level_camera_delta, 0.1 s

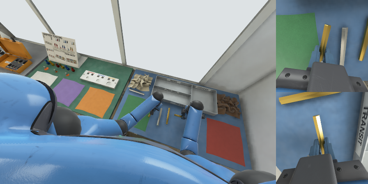R 371 838 262, 0 100 0, 28 0 96, 15. L 133 841 331, 0 100 1, 82 0 -57, 15. Base. Camera 896, 0 86 51, 100 0 0

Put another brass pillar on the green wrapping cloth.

R488497497500501500485 L482499496500516500485 B500500500
